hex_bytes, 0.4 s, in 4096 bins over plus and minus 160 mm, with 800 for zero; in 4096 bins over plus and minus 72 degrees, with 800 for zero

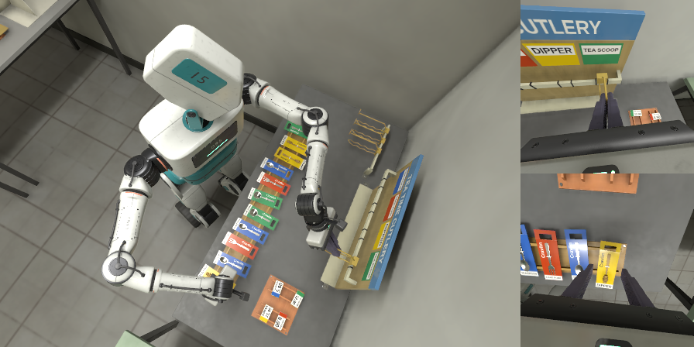R -93 1238 19, -12 99 8, -53 0 -85, 67. L 308 1012 112, 50 77 -41, -45 -18 -88, 4. Base. Camera 1311, 5 93 35, 100 -5 0

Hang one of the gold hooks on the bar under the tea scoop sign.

8008008008008008007A882180282E7FF7FD7FAFFF800800800
